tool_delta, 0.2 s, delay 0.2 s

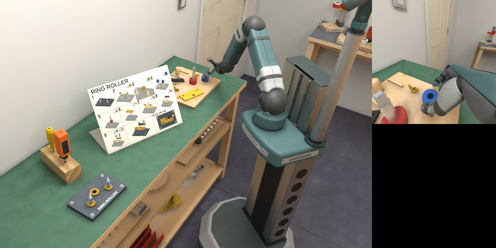R 189 1071 1847, -59 77 25, 39 0 92, 33, tips 15 14 124, 15 80 125, 6 44 74. Base. Camera 1133, 4 62 79, 100 -7 0

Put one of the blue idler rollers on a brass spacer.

R487500514500500500489t500507500i500492500m500500500
